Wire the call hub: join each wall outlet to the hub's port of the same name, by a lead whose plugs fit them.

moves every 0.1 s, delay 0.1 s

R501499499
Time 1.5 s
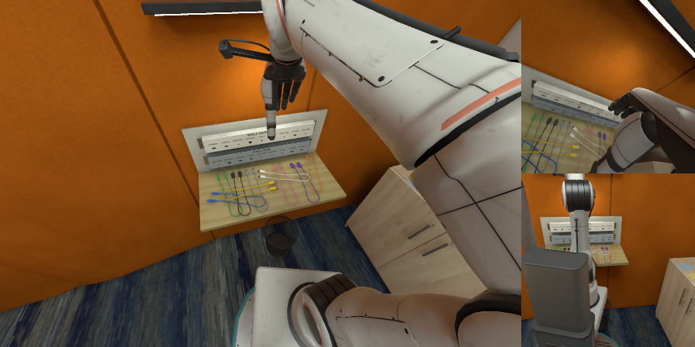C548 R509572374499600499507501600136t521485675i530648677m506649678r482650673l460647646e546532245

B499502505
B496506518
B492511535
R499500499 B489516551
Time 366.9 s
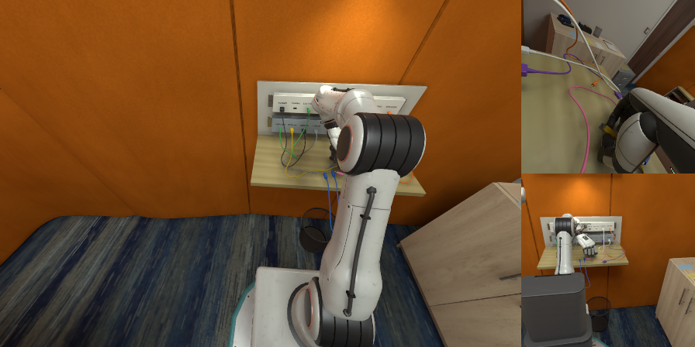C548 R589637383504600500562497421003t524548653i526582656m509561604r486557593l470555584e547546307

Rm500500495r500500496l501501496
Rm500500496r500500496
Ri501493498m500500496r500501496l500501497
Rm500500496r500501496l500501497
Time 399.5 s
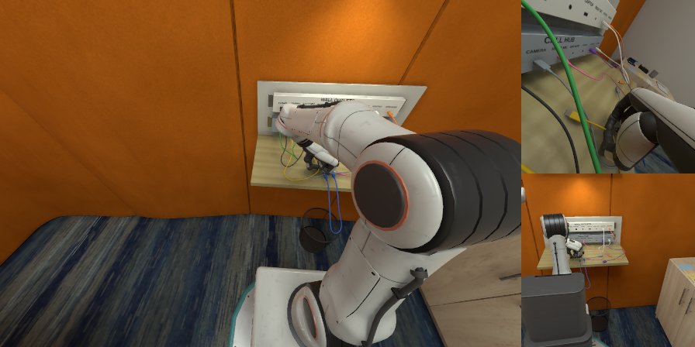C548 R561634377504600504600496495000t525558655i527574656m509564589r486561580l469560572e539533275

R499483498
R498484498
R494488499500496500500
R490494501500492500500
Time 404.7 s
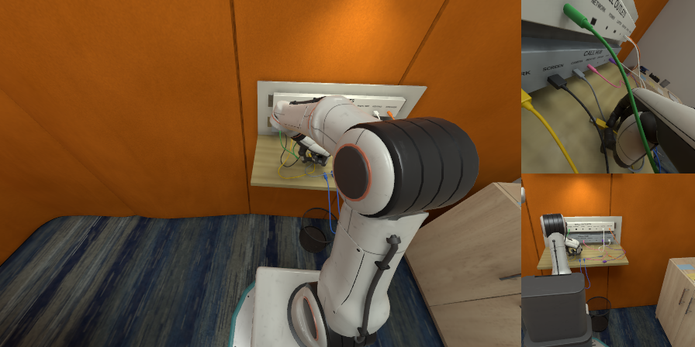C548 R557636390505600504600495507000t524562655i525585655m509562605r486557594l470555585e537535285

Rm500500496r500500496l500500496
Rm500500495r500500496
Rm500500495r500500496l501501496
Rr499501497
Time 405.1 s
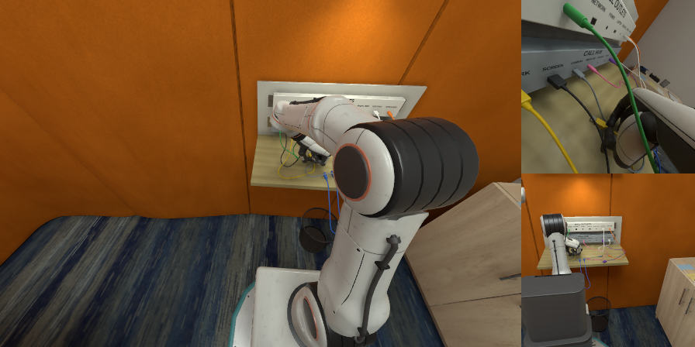C548 R557636390505600504600495507000t524562653i526584655m509562600r486557589l470556581e537535285

Rl500501498
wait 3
R500501499
R500499499
R500497499
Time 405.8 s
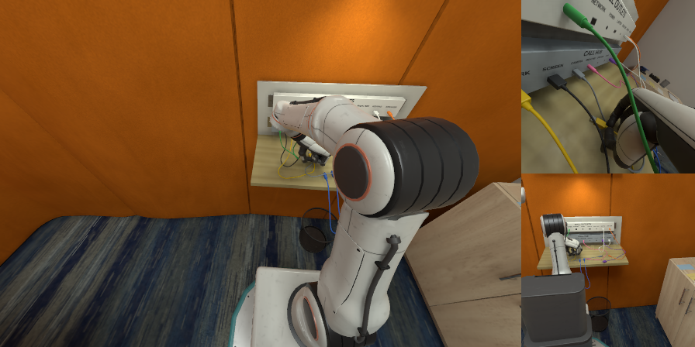C548 R557636390505600504600495507000t524562653i526584655m509562598r486558587l469557579e537535285

R501494499
R502491498m500500499r500501499
R503489497m500500498r500501498l501501498
R504487497m500500497r500501497l501501497
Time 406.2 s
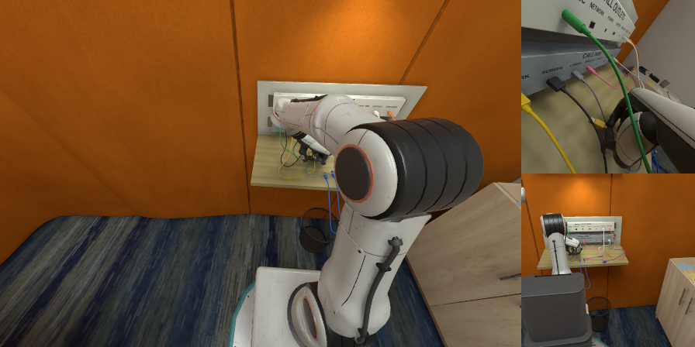C548 R557634390504600504600495507000t524562653i526584655m509562597r486558587l469557579e537535284

R505487497m500500497r500501497
R504492497m500501497l500500498
Rr500501498
hold
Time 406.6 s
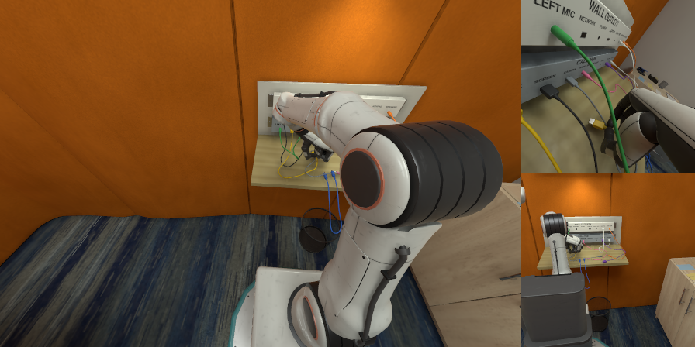C548 R559629389504600504600496507000t524562653i526583655m509563594r486559583l469558576e538534281

hold
R502493499
R503487499
R504484499
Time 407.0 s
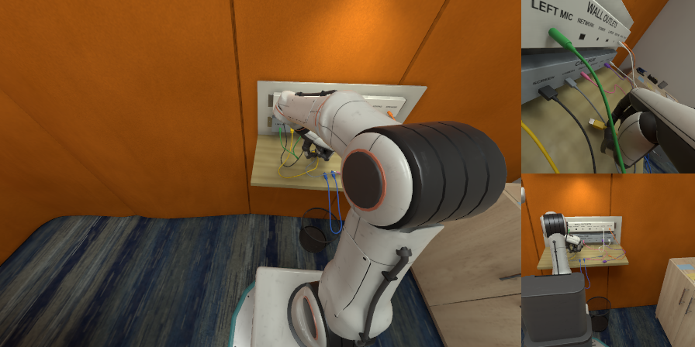C548 R559628389504600504600495507000t524562653i526583655m509563593r486560582l469558575e538534281

R504486499
R503491499m500500499
hold
hold
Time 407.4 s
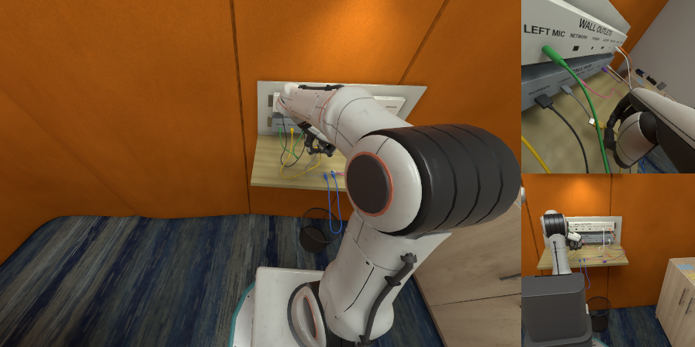C548 R561623389504600504600496507000t524562653i526583655m509563592r486560582l469558575e538533279

hold
R500499499
R501492500502502500500
R503480501504505500500
R505467501506508500500
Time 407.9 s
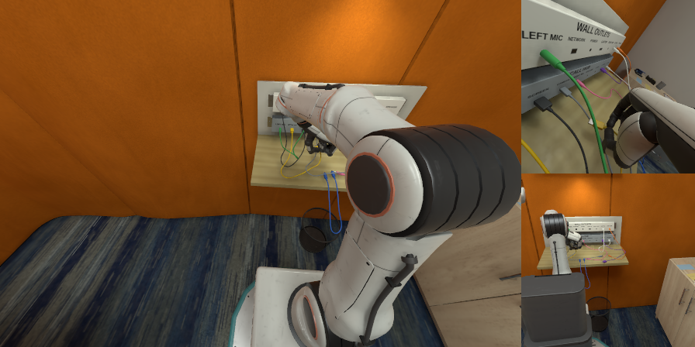C548 R561621389504600506600495505000t524562653i526583655m509563592r486560582l469558575e538533279

R506457502509510500500
R505457508509510500500
R503464518506508500500m500500501
R501475526503505500500m500499502r500500501l501500501
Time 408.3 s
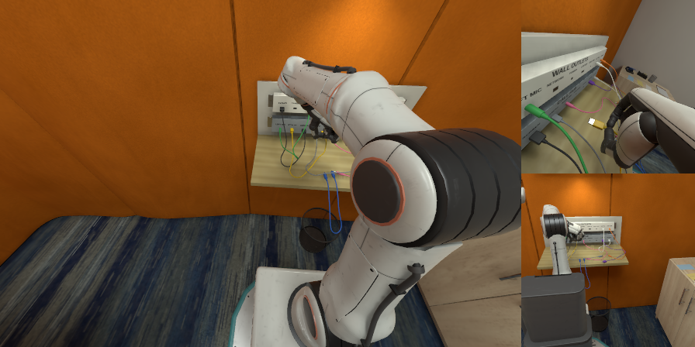C548 R563603393506598517599496490000t524562653i526583655m510563592r486560582l469558575e539533277

R499487526501502500500m500499503r500499502l501500502
R499496519r500499502
R500499508m500500502r500499502l500499502
Rm500500502
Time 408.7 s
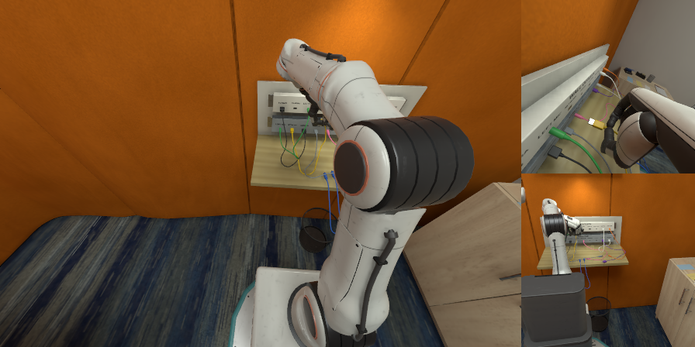C548 R563598402507598518599496487000t524562653i526583655m510562595r486559585l470558577e537535286

hold
R500499499
R501498503502500504500m500500499r499501499l501501499
R503495509505502511500
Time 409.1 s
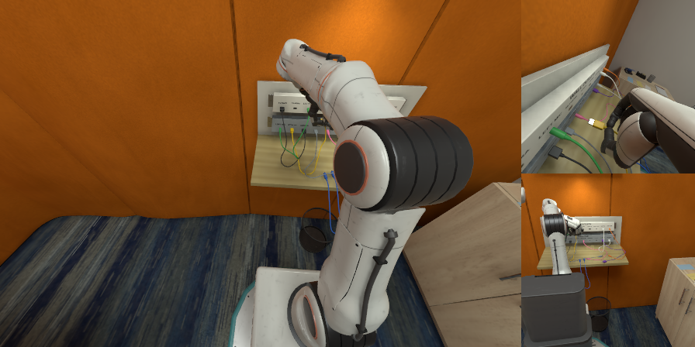C548 R562598403506598518599497487000t524562653i526583655m510562596r486558586l469557578e537536286

R505493513507503516500
R504493514507502517500
R503495510506501513500m499500501r500500501
R502497504r500499501l501499501
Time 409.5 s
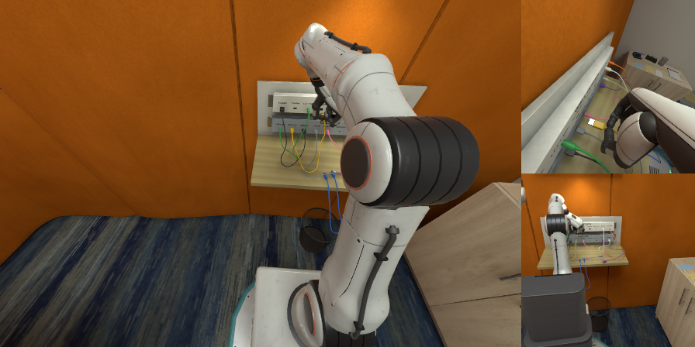C548 R563596409486595528597519484000t524562653i526583655m510562595r485559585l469558577e540536287

R500498500501500502500m500500502r500499502
Rl501499501
hold
Rm500500499r500501499l500501499
Rr500501498
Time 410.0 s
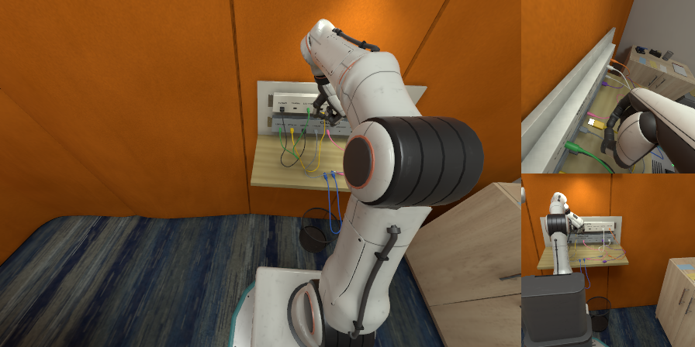C548 R563596410482594529596523485000t524562653i526583655m509562597r486558587l470556578e541536287

R501499502500500501500m500500498
R502499507500501503500l501500499
R502500509500501503500r500500499
R501500508
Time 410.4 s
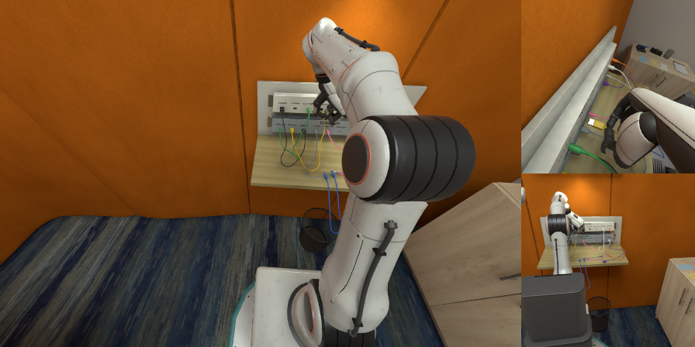C548 R563596412480594529595525484000t524562653i526583655m509562595r486559585l469557577e541536289

R501499505500500501500
R501499504
R501498504
R500498503
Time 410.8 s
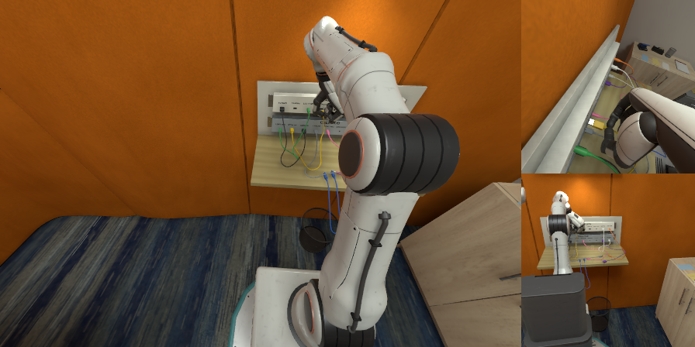C548 R563596415479593529595527483000t524562653i526583655m509562595r486559584l470557576e541538293

R500499502502500500500
R500499501504500500500
R501498500i500498500
R501499502t500502499i500498499m500501499
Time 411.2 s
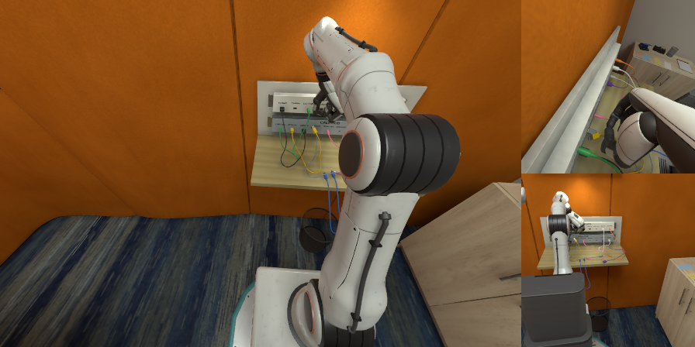C548 R563595416479593532595527484000t524563653i526583655m509562595r486559584l470557576e541538293

R501499503t500501501i500497501m499500511r500498510l500498508
Rt500497502
Ri500496501r500499507
Ri501495500
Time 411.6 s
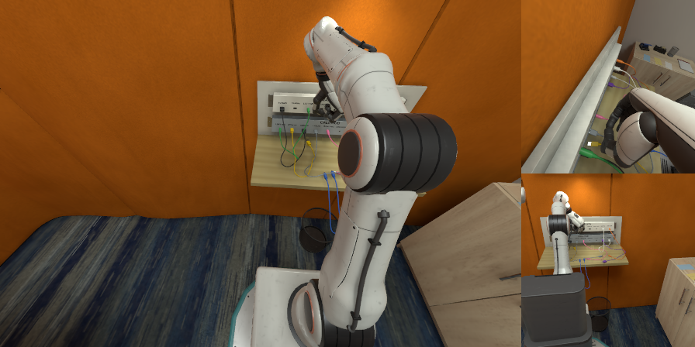C548 R563595417479592532595527484000t524562654i526582657m509561604r486557592l469555583e542538294

Rt500495500i500496500
R502499491499502499500t500490500i500503500l501500500
R504498479497506499500t500490500i499506499
R506498467495509498500t500493500
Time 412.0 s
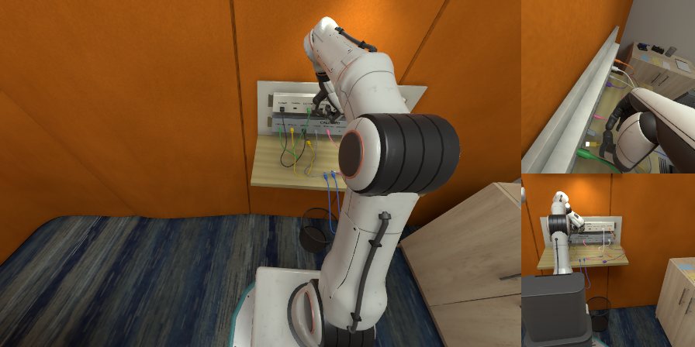C548 R564596415480593531595526481000t524553655i526580657m509562606r486557594l470555584e541538293

R508500458493511497500i500503500
R512505455492513497500
R517510456491514497500
R522516460491514497500
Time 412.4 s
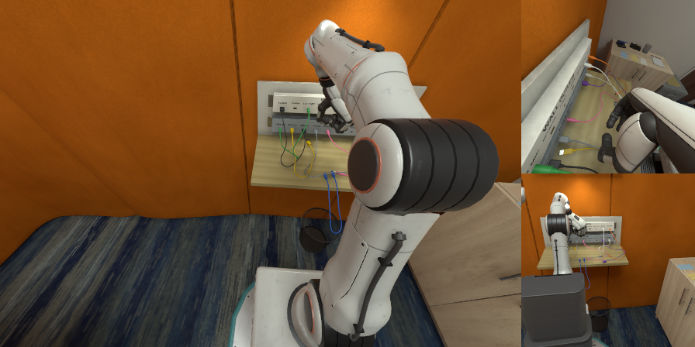C548 R569597397489596525591520463004t524549655i526585657m508562606r486557594l470555584e541535285

R525520463491514496500i499500500
R527523465490515496500
R527525468490515497500
R527529475491513497500
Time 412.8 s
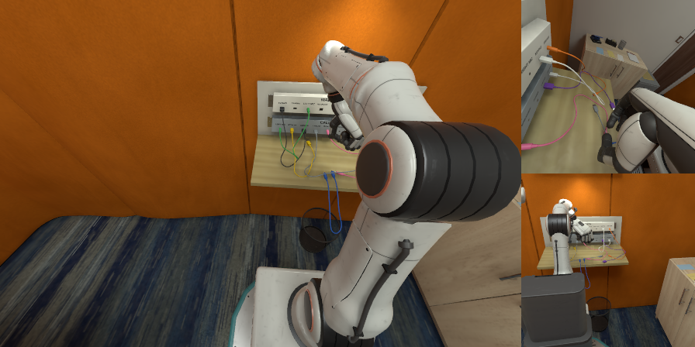C548 R579606381498599515581510442004t524548655i525585657m509562606r486557594l470555584e542534282

R528534482492512497500i501500500
R529537490493511497500
R527536496494509497500
R522531498495508497500
